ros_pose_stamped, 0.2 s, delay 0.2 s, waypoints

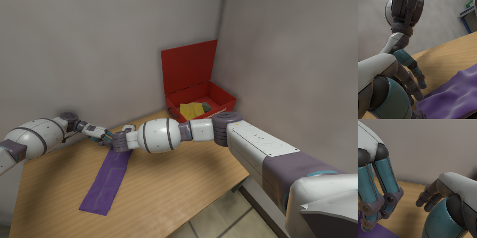R 672 169 857, 19 11 -98, 97 -19 16, 90, tips 22 2 153, 30 113 155, 6 113 154. L 659 272 861, -13 -41 -90, 28 86 -43, 19, tips 21 -38 153, 30 -78 155, 6 -78 155. Base. Head -12 45. Camera 117 -17 1545, 69 -15 -71, -21 -98 0
right_pose: {position: {x: 0.6718, y: 0.1689, z: 0.8573}, orientation: {x: 0.766, y: 0.634, z: 0.106, w: 0.018}}
right_gripper: {position: 0.0899}
right_thumb: {thumb_x: 0.0219, thumb_y: 0.0024, thumb_z: 0.1529}
right_index: {index_x: 0.0300, index_y: 0.1126, index_z: 0.1550}
right_middle: {middle_x: 0.0057, middle_y: 0.1129, middle_z: 0.1543}
left_pose: {position: {x: 0.6588, y: 0.2718, z: 0.8612}, orientation: {x: -0.152, y: -0.963, z: 0.219, w: 0.035}}
left_gripper: {position: 0.0195}
left_thumb: {thumb_x: 0.0212, thumb_y: -0.0380, thumb_z: 0.1531}
left_index: {index_x: 0.0298, index_y: -0.0777, index_z: 0.1548}
left_middle: {middle_x: 0.0057, middle_y: -0.0780, middle_z: 0.1547}
base: {forward: 0.0000, left: 0.0000, turn_left: 0.000}
head: {pan: -0.211, tilt: 0.786}

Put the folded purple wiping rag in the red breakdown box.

right_pose: {position: {x: 0.6284, y: 0.1790, z: 0.8773}, orientation: {x: 0.766, y: 0.634, z: 0.105, w: 0.020}}
right_gripper: {position: 0.0870}
right_thumb: {thumb_x: 0.0209, thumb_y: 0.0044, thumb_z: 0.1529}
right_index: {index_x: 0.0300, index_y: 0.1116, index_z: 0.1540}
right_middle: {middle_x: 0.0057, middle_y: 0.1119, middle_z: 0.1543}
left_pose: {position: {x: 0.6349, y: 0.2908, z: 0.8808}, orientation: {x: -0.022, y: -0.983, z: 0.179, w: 0.020}}
left_gripper: {position: 0.0302}
left_thumb: {thumb_x: 0.0211, thumb_y: -0.0334, thumb_z: 0.1531}
left_index: {index_x: 0.0298, index_y: -0.0829, index_z: 0.1548}
left_middle: {middle_x: 0.0057, middle_y: -0.0827, middle_z: 0.1547}
base: {forward: 0.0001, left: -0.0005, turn_left: 0.000}
